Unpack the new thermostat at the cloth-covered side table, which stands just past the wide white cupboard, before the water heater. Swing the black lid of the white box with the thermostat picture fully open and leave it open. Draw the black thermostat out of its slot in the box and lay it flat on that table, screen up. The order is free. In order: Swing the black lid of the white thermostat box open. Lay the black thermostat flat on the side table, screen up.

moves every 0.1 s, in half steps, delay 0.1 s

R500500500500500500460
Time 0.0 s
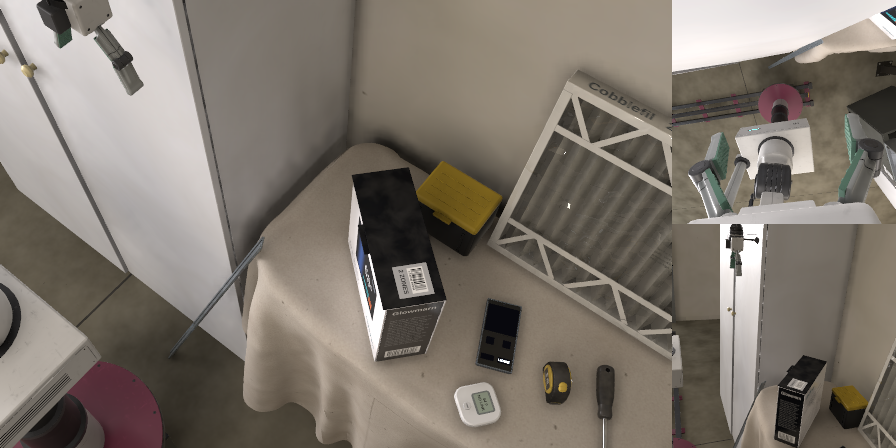C559 R418697433500600500579500439126e316652358

R502506500500502496460
R504518498497504490460
R508538497492510479460
R512558495487516465460
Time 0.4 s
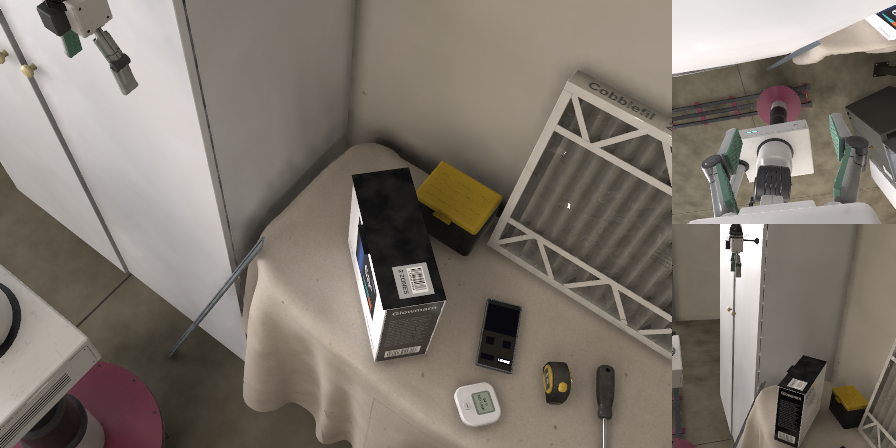C559 R419699433503600499578497438096e316652357

R515574493484520453460
R519584490481522445460
R523590490481524441460
R525590492481524439460
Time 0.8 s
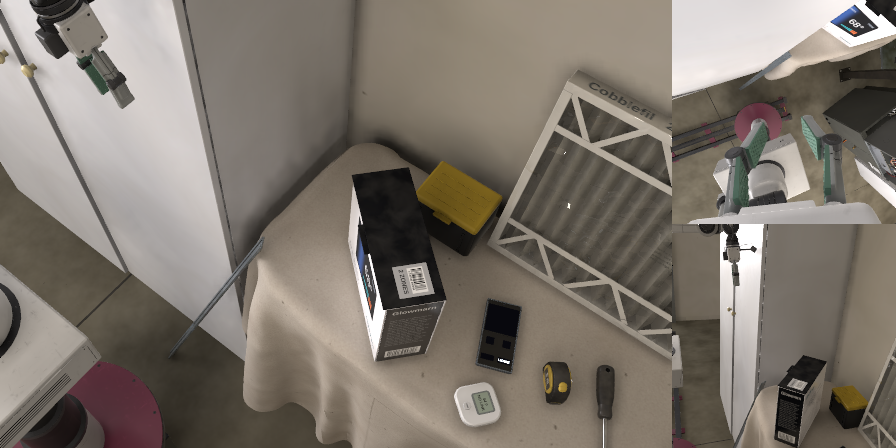C559 R421711432528595488567472431038e313654350

R525590492483524437469
R525588490483522437500
R527590488485522437500
R529592486489522437500
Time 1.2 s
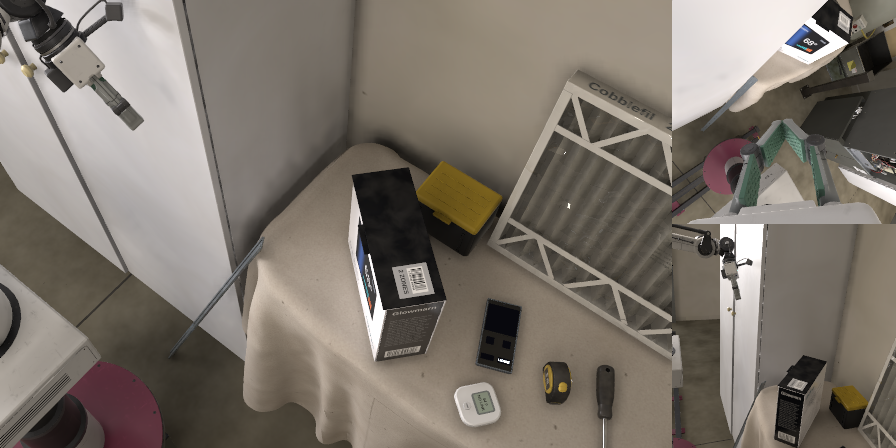C559 R425725431554580475545447428000e317655344

R530594479493520436500
R534592473497518440500
R541588464499516444500
R553586458506512449500
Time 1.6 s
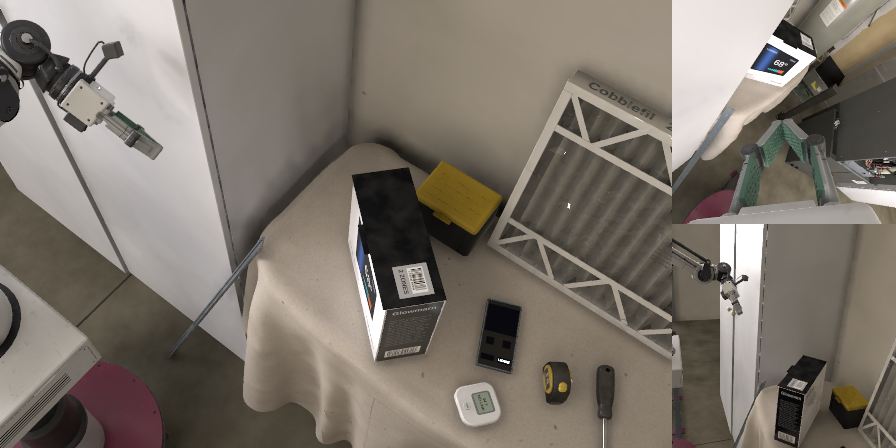C559 R431742427578551463510432427000e327651353

R566584450512508455500
R582578447519502462500
R594572446524498470500
R606564447528492478500
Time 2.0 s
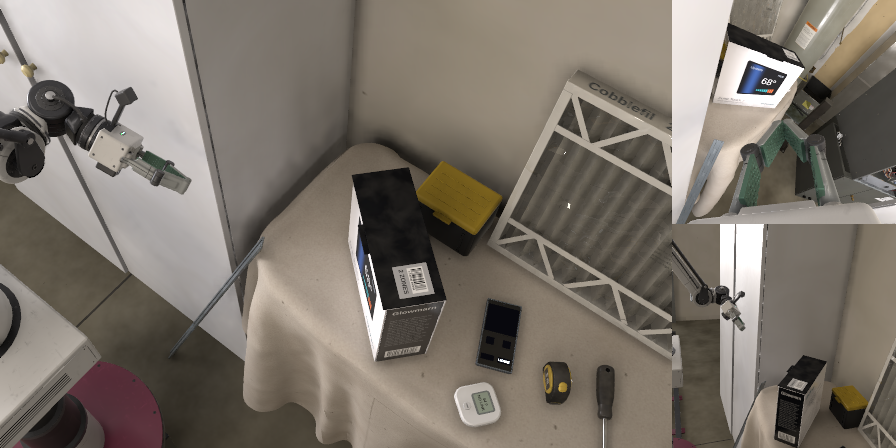C559 R443756419587532463489438422000e340648376

R612556449533488483500
R618548452535484489500
R623542456538482495500
R625536462540478499500
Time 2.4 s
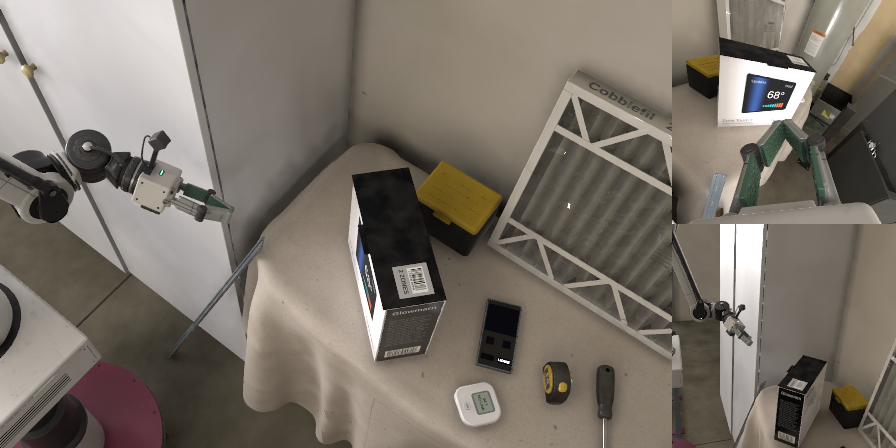C559 R459764412592528473489452413000e356650389

R625530462542476503500
R618522466541476505500
R606514469539478505500
R596510472535480505500
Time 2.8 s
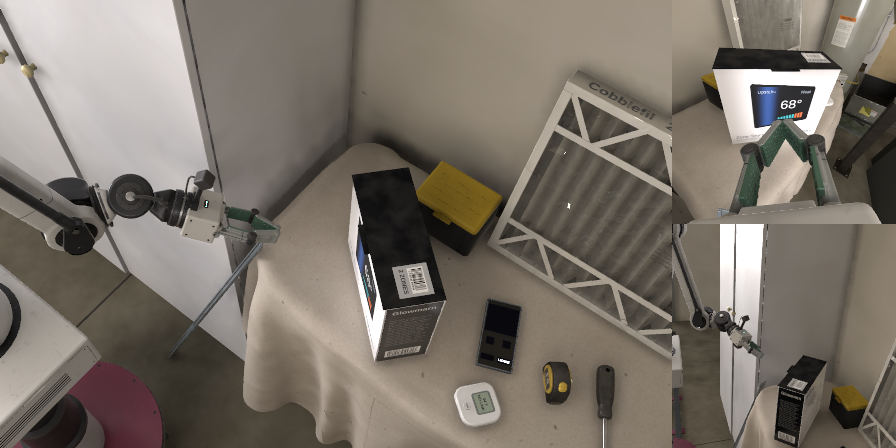C559 R482771405594534494502476403000e368652388

R586508475531480505500
R580506477529482506500
R565504481522486504500
R547502486518490503500
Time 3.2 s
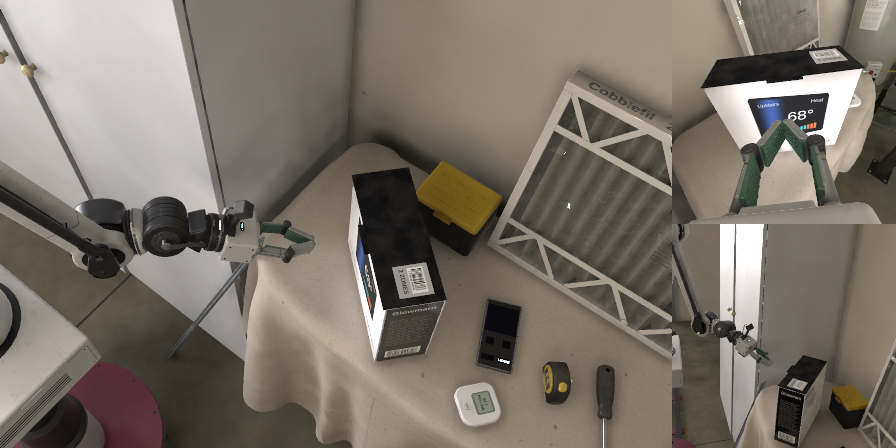C559 R496773401592537510513494401000e375654383

R528500494
R512500497
hold
R500500500500498500500
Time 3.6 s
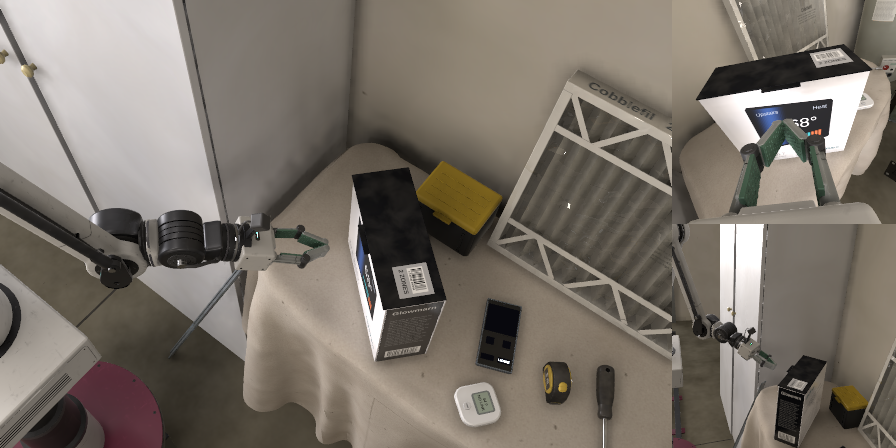C559 R501773400592537515517500401000e379655381

hold
hold
hold
hold
R516504501
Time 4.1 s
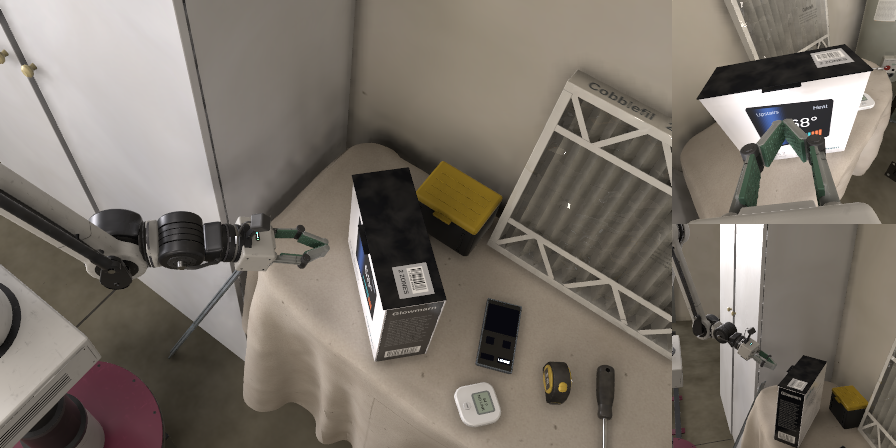C559 R501773400591537516518500402000e379655381

R534508503
R555514508500502500500
R565516509
R563514509
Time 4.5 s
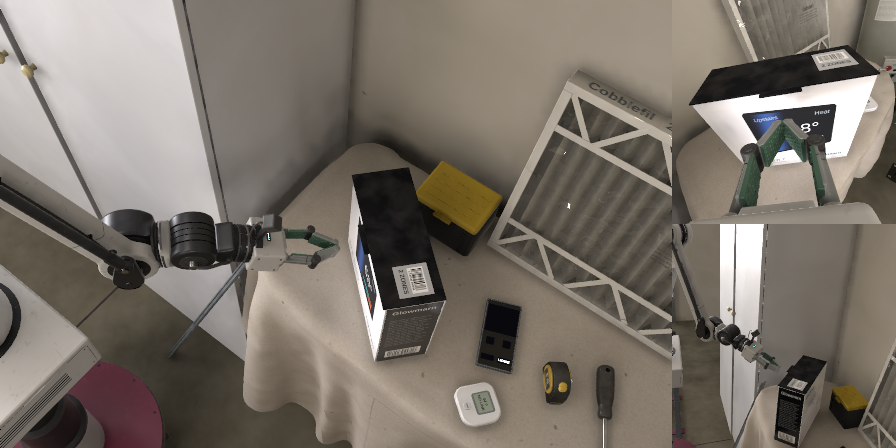C559 R507774401591537516517500401000e382656381

R555508508
R543498506
R531486505
R518476503
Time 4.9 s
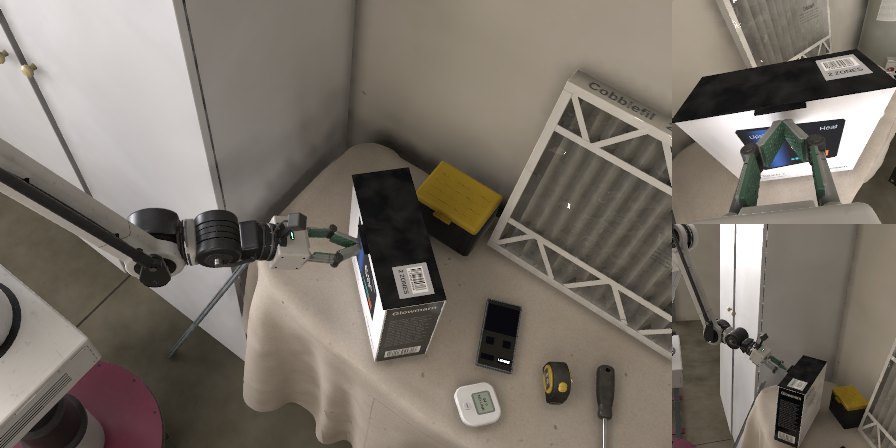C559 R515776402591537515517500401000e389659383

R510468501
R506460500
R510454501
R518450503500500502500
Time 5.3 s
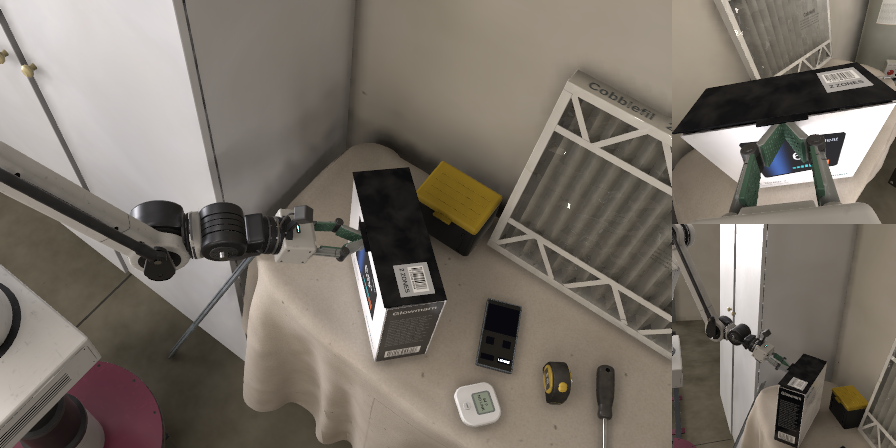C559 R518770403591538515517500401000e385658382

R528448504
R541444507500500506500
R551442508499500510500
R561440509497500518500
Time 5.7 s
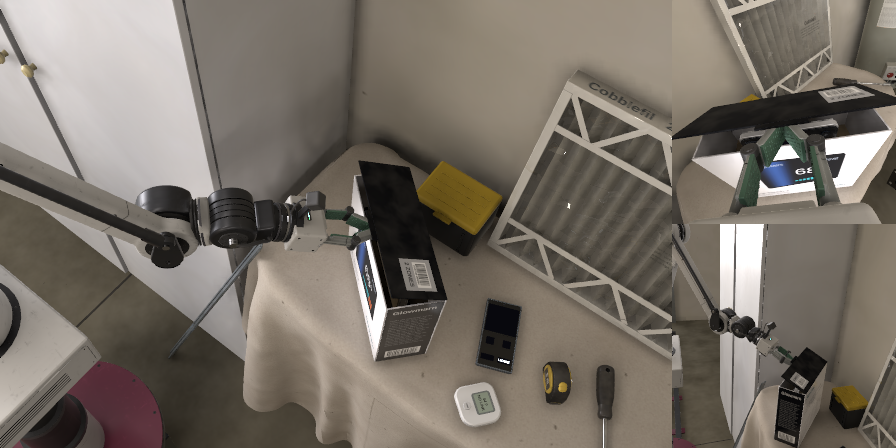C559 R523761403590540515517500401000e379655381

R567440510496500524500
R573448512495500531500
R579456513493500537500
R585470513493500541500
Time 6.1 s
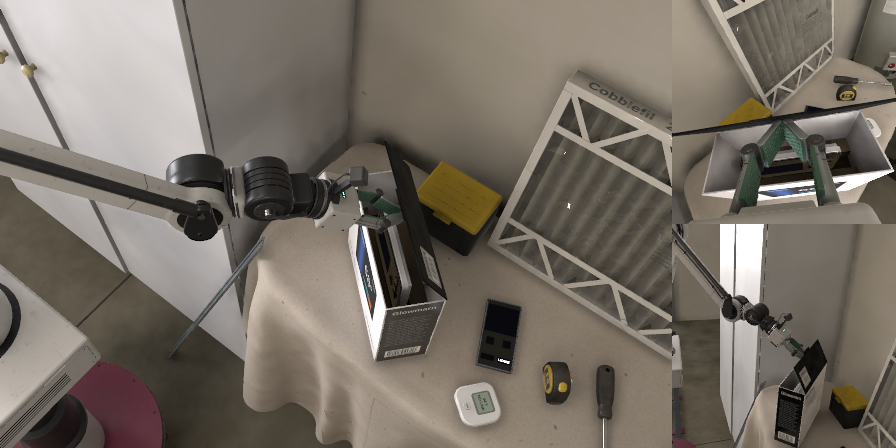C559 R532753405585551514517500401000e377654381

R587482513494500545500
R587498513494500545500
R585510513494500545500
R579524513494500545500
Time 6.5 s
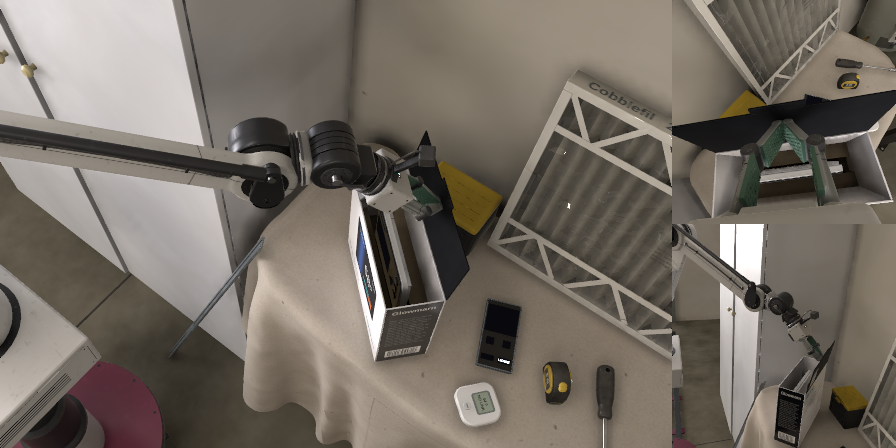C559 R549749408567574512517500401000e388659383

R569532512494500543500
R555538509493500539500
R543536506495500533500
R528530504496500522500
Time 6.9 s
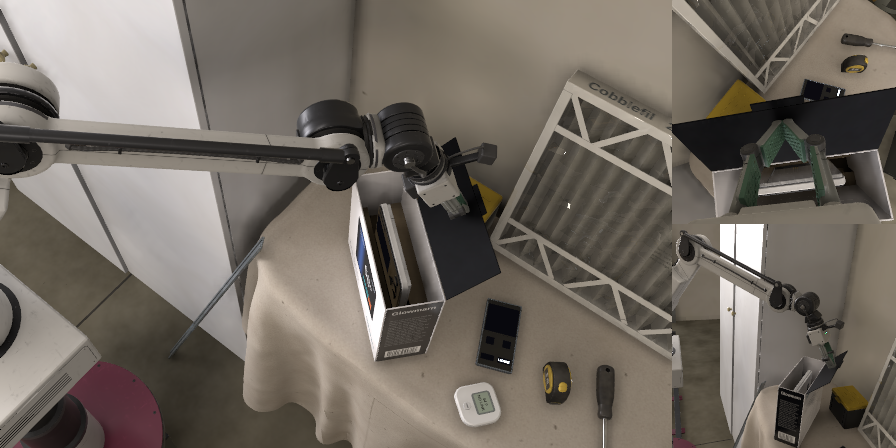C559 R560754410547588508517500401000e406670386

R520524502497500516500
hold
R504508502
hold
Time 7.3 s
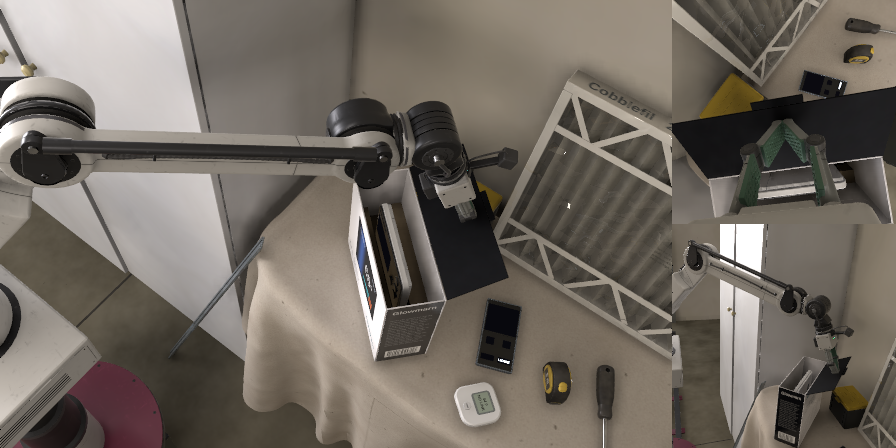C559 R563758410538592507517500401000e415677387

hold
R506486501500500502530
R508470503499502508500
R502458502501514512500
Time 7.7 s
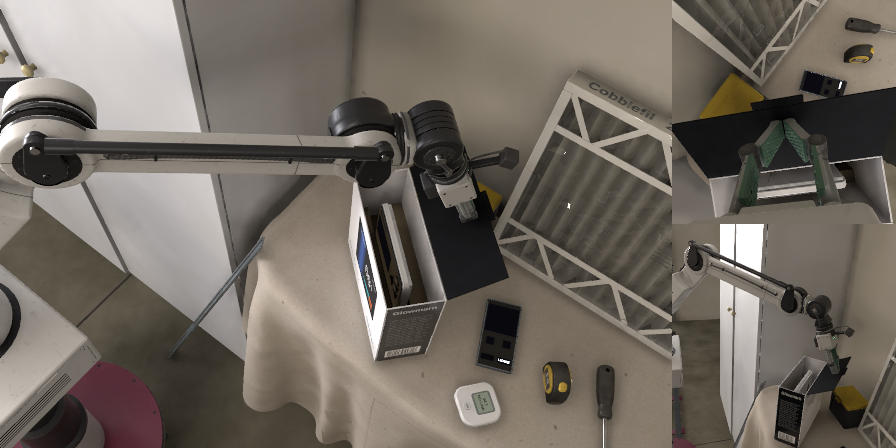C559 R563757410538592507517500401010e415678387

R490462501503530516500
R472480496507552517500
R455502494509570517500
R445518491511582517500
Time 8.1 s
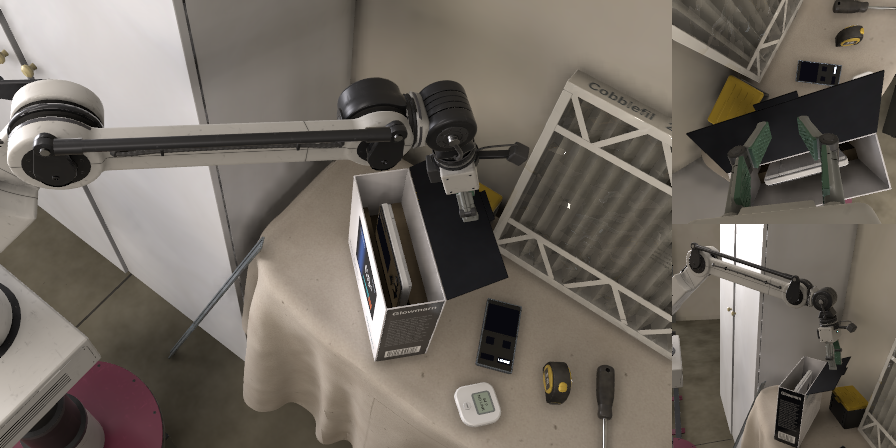C559 R561752410530595502497503400036e417680388

R439524489511588517500
R439524489511590517500
R439526489512590519500
R439526491514590519500
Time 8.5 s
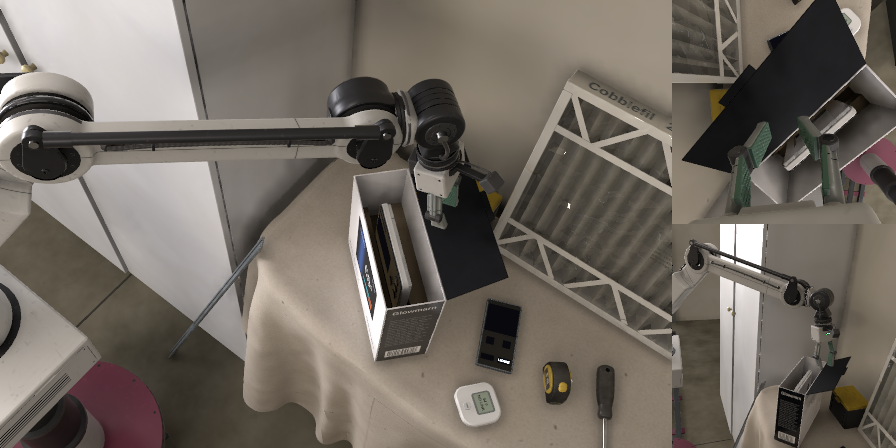C559 R551755408520598496449507414036e414677389

R439526489514588519500
R441524491511586517500
R443522493511580517500
R451518494509568515500
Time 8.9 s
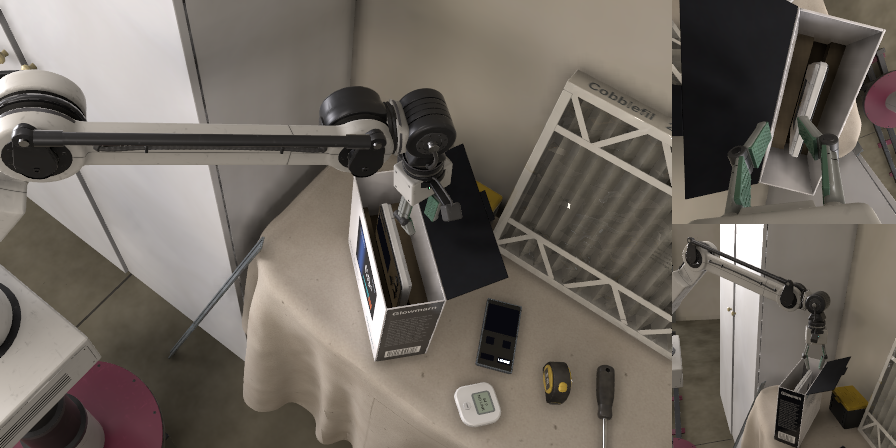C559 R541760407508600497413505451036e413676388

R461514493507554511500
R474510496505538508500
R484506499504524506500
hold
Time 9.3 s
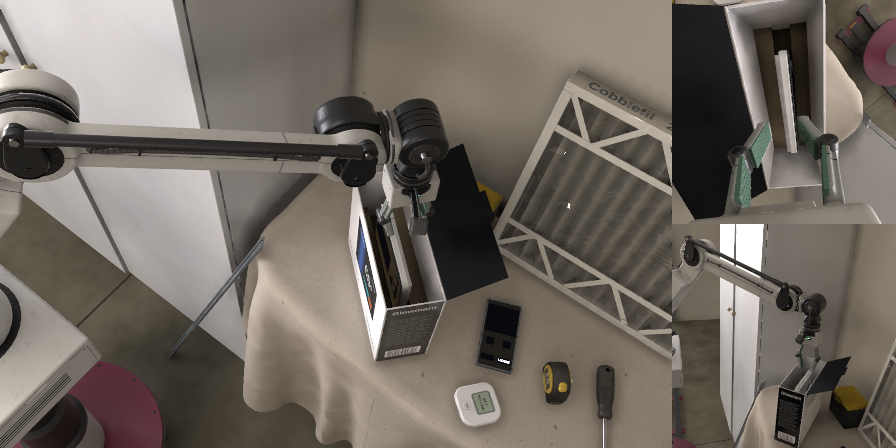C559 R535762406501600499402501480036e411674387

hold
hold
hold
R500518500
R498536500
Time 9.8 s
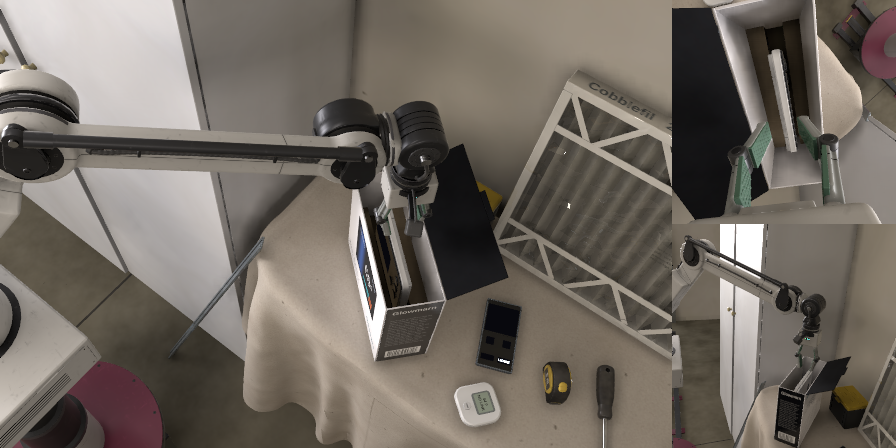C559 R534762406500600500401500483036e411674386

R498560500498500500500
R498572500
R498572500
R498560500
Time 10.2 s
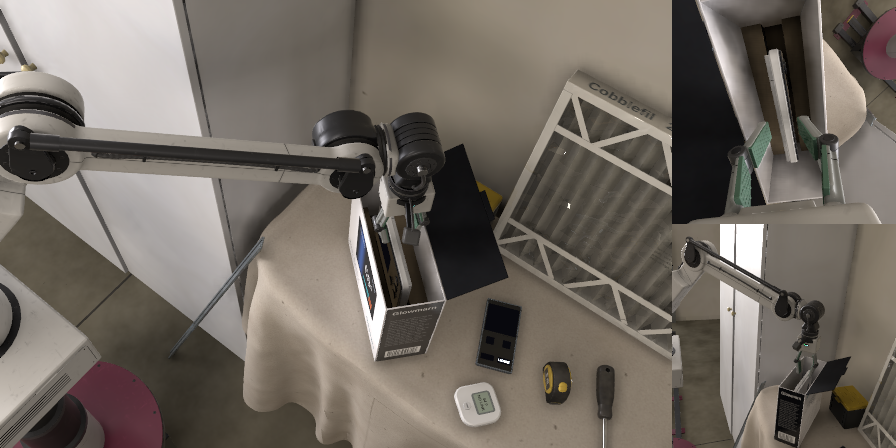C559 R534770406500600500401500483036e413675387

R498542500
R500528500
R500516500
R500508500
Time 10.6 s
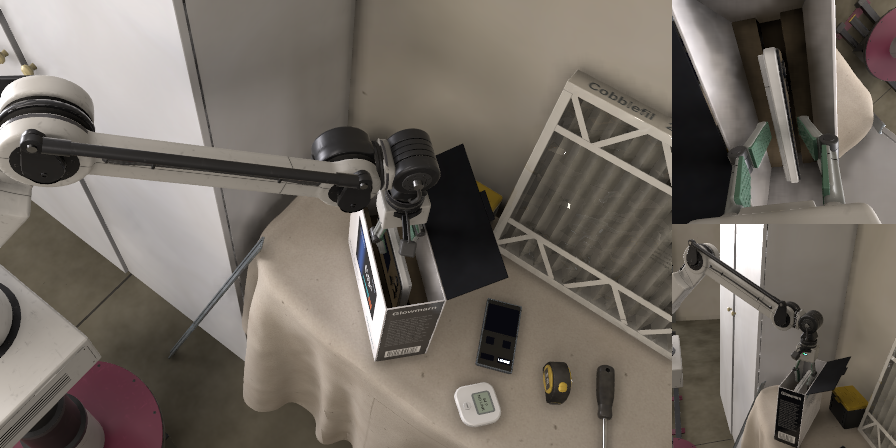C559 R534779406500600500401500483036e415677387

hold
R500500500500500500464
hold
hold
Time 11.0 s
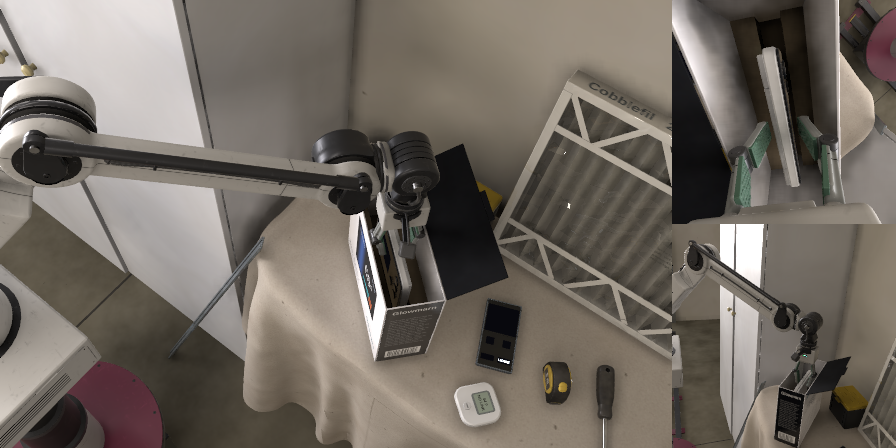C559 R534780406500600500401500483035e415678387

hold
hold
hold
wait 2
R500484500
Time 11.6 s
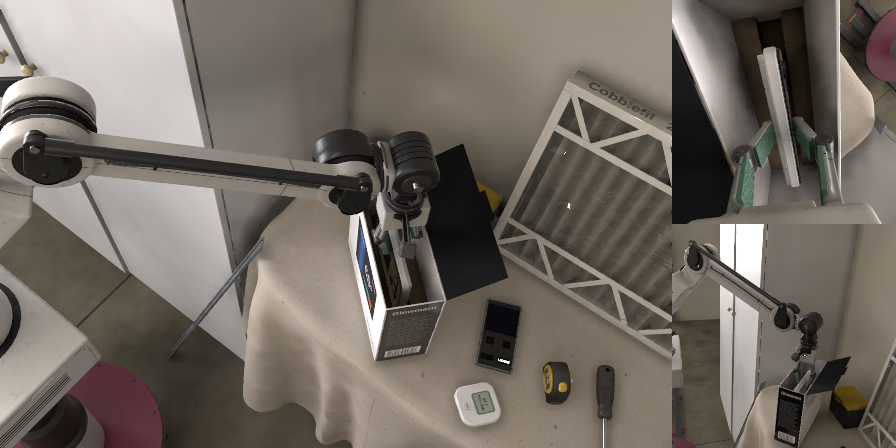C559 R534780406500600500401500483022e415678387

R500466500
R500438500
R498414500
R496396500500500498500
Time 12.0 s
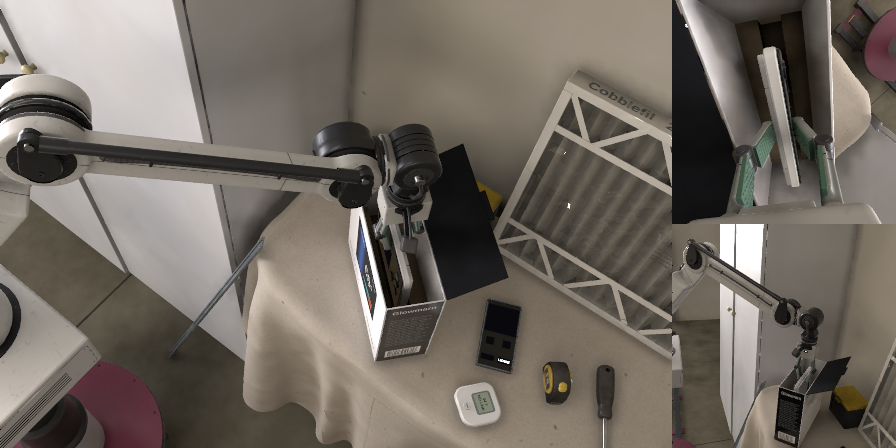C559 R534774406500600500401500483022e414677387

R494388500502500496500
R488382499501500490500
R484378497503500488500
R480386498503500484500
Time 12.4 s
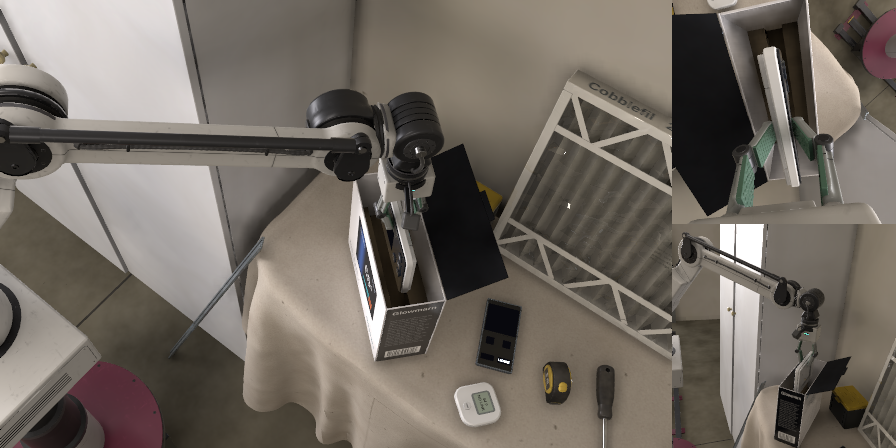C559 R533758406502600500401502483022e408672386

R480398498503500486500
R486428499501500488500
R490452499
R494476499500500496500
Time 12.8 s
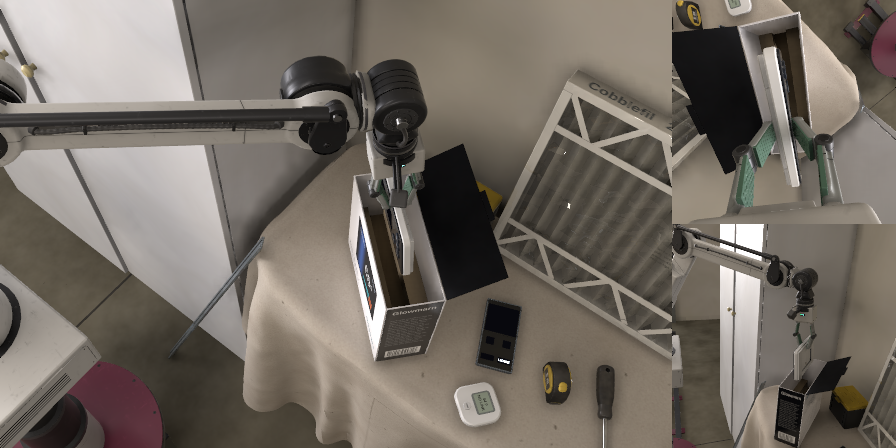C559 R530739405511599501402511483022e398665385

R498488500
hold
hold
R500498500
hold
